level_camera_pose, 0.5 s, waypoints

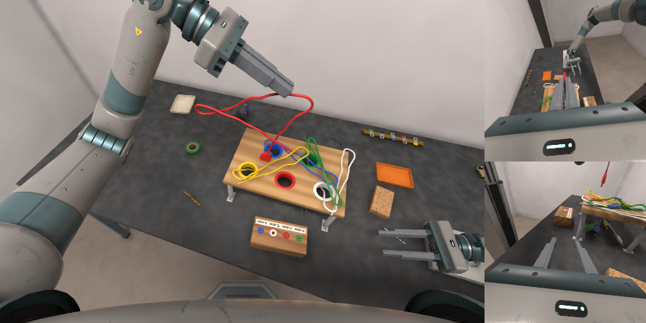R 421 664 174, -94 31 14, 14 0 99, 45. L 82 259 359, 83 52 -22, -25 0 -97, 4. Base. Head 0 54. Camera 744, 0 82 58, 100 0 0
R605666294406531514514500599045 L521565340583552478475500403004 B500500500 E500500

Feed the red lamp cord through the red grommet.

L535568338579556474469500405000 E500499
